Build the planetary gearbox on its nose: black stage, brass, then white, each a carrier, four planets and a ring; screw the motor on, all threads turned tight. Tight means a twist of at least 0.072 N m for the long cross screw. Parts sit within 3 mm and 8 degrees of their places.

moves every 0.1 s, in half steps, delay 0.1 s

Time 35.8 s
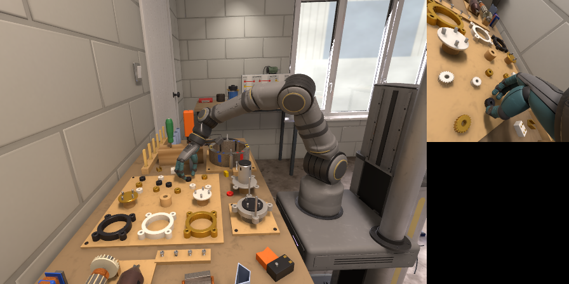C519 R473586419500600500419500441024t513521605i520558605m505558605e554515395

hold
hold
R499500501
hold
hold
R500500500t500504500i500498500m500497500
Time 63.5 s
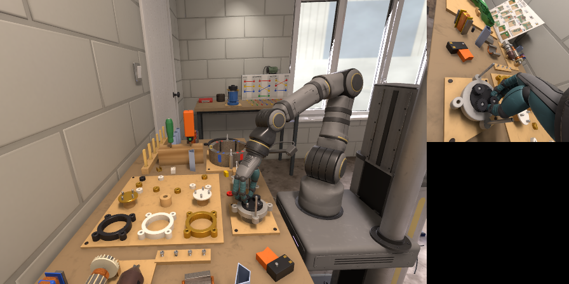C519 R518578372500600500424500435016t513524605i521552605m506553606e603512427

R497482500t500495500i500507500m500507500
R497460500t500494500
R497430503t500497500i500505500
R490408507m500501499
R468396519499506499500i499501500
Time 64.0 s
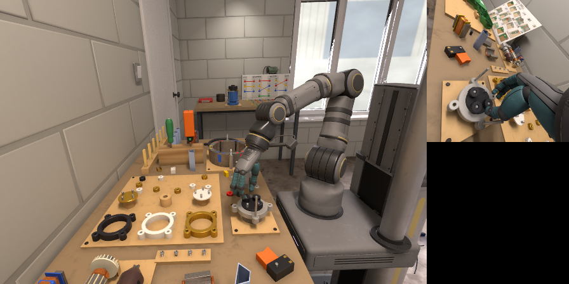C519 R518572372500600501424500435028t513519605i521559605m506560606e604512428

R441400533499514499500
R410432550500520500500
R387468564500524500500
R373502571500524500500
R368522576500524500500
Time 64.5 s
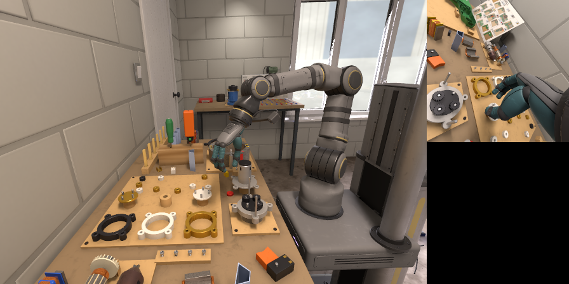C519 R507557378501600500419500442028t513519605i520560605m506559605e599510423

R367532577501524501500
R367536577501526501500
R365536578503526503500
R365536578503526503500
R365534578501526504500
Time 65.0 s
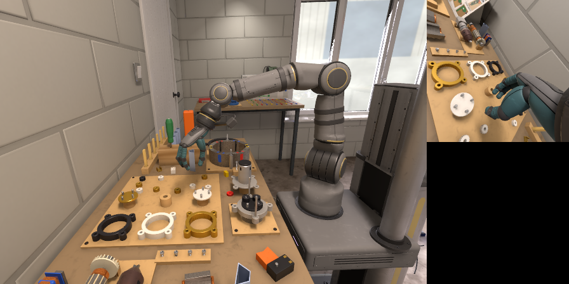C519 R479563393502600500410501457028t513519605i520560605m506559605e581506409

R365534578501526504500e359548415
R365536578500524503500
R364538577500524503500
R367540577500524503500
R371540576499524501500
